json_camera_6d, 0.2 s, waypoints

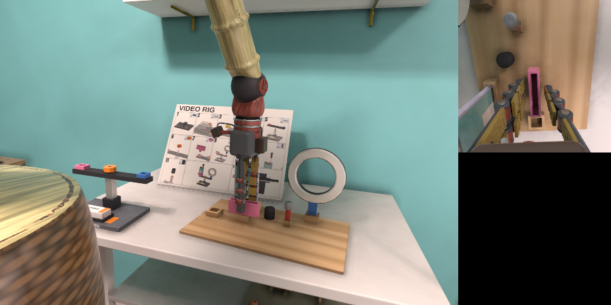R 37 120 755, -3 98 21, -41 18 -89, 32. Camera 1142, 3 -98 -22
{"arm": {"position": [0.037, 0.120, 0.755], "rotation": [0.913, 0.113, -0.392, -0.407, 0.184, -0.895], "gripper": 0.032}}

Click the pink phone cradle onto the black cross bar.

{"arm": {"position": [0.036, 0.123, 0.755], "rotation": [0.910, 0.113, -0.398, -0.413, 0.186, -0.891], "gripper": 0.008}}
